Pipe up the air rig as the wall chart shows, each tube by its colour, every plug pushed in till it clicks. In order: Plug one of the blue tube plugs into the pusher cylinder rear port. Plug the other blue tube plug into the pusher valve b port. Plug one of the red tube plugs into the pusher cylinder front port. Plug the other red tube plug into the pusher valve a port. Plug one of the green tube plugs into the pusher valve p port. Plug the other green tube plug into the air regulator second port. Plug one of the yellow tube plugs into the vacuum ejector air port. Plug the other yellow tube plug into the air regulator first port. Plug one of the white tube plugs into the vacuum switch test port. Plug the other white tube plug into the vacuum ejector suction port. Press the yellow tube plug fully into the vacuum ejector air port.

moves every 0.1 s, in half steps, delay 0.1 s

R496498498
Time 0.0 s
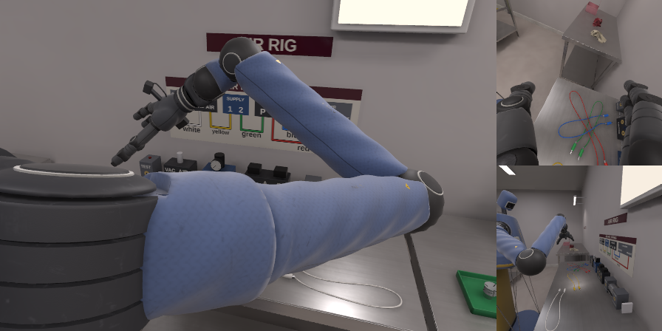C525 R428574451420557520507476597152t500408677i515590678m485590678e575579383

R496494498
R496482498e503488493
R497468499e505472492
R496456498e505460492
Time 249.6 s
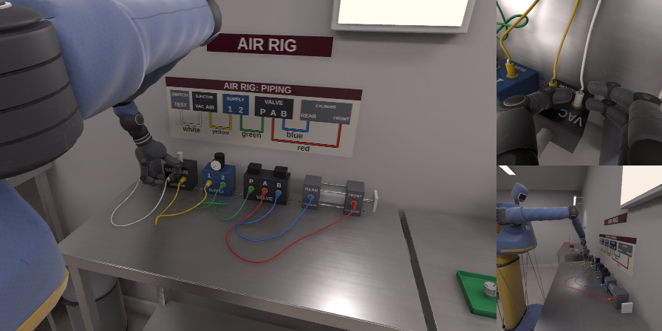C525 R428644526533593516406532509023t500477658i515522660m485522660e470503458

R496448448516498518500
R501458442526496528500e622454456
R504468442531494534500e632464446
R505476446534494535500e639488439
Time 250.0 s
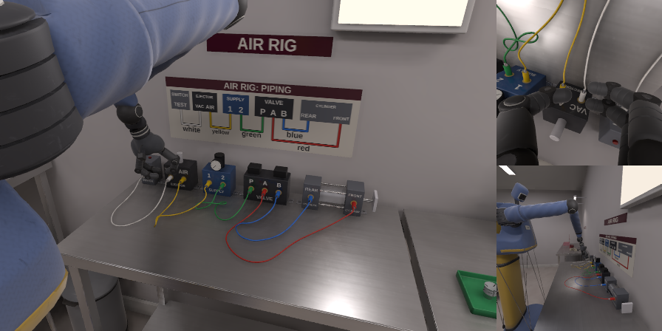C525 R427634516522594528403520511022t500477658i515522660m485522660e488493452

R525492466527496532500
R547508490514500529500
R551520525494500529500
R541524552479498528500e569542461
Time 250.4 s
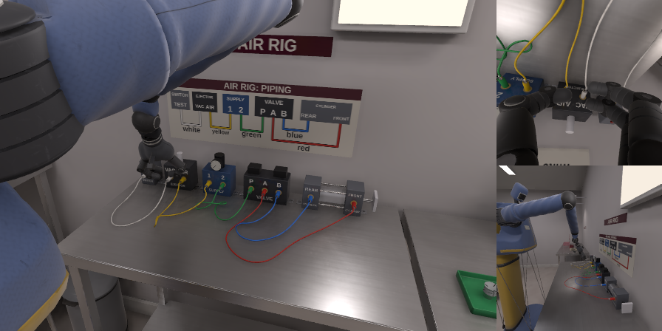C525 R432632509500589545401495510022t500477658i515522660m485522660e516494439

R529526556476496525500e540540477
R519526546482496523500e528540484
R514526529492498516500
R509522518499498508500
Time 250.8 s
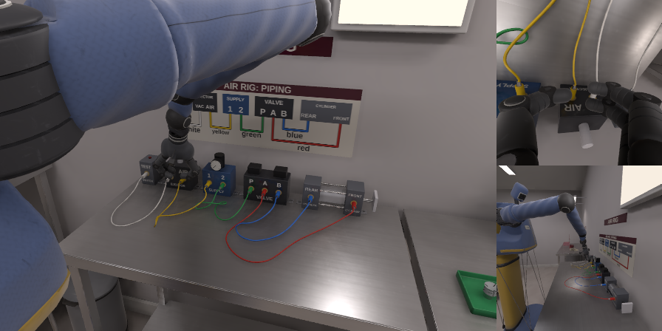C525 R439638520483593531403478510022t500477658i515522660m485522660e526501434

R502518509
R500514503
hold
R499500498
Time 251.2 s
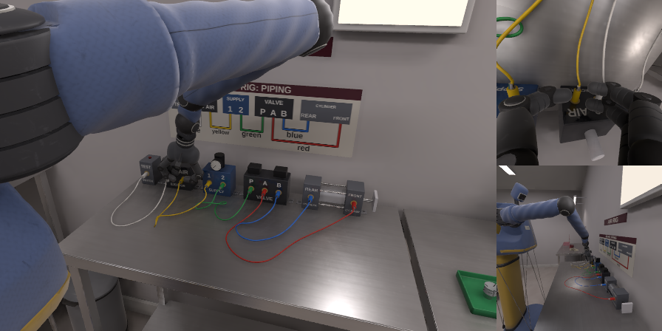C525 R441642522479593530404475510022t500477658i515522660m485522660e527506433

hold
hold
R497498500
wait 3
R496502501
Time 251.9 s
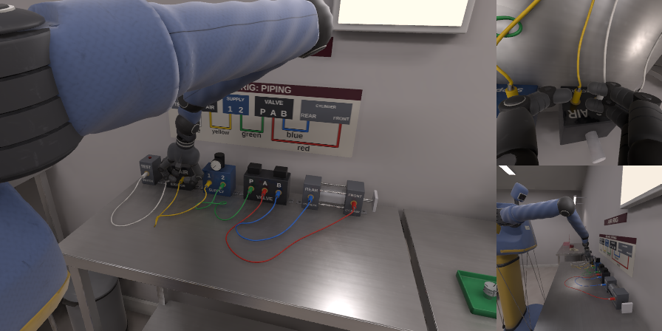C525 R441643522479593530404475510022t500477658i515522660m485522660e527506433

R494510505
R495514506
R495512506
R494512505
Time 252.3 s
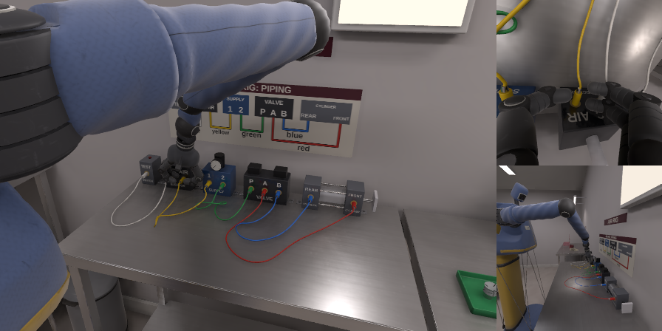C525 R440646524479593530404475510022t500477658i515522660m485522660e526508434

R494512505
R495506504
hold
hold
